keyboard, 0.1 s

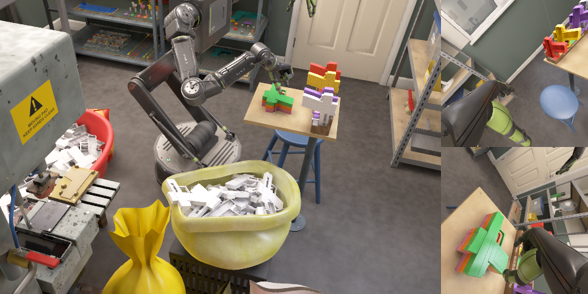R 304 870 1423, 41 88 -24, 50 0 87, 36, tips 15 12 124, 15 82 126, 6 44 74, -10 40 66, -21 39 60. L 415 713 1863, 0 100 0, -88 0 48, 96, tips 15 12 123, 21 -106 124, 4 -106 125, -13 -107 122, -28 -104 102. Base. Camera 975, 3 65 76, 100 -4 0

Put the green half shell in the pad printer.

R> d2 f5 s1 z3 thumb 0 -3 0 index -1 2 0
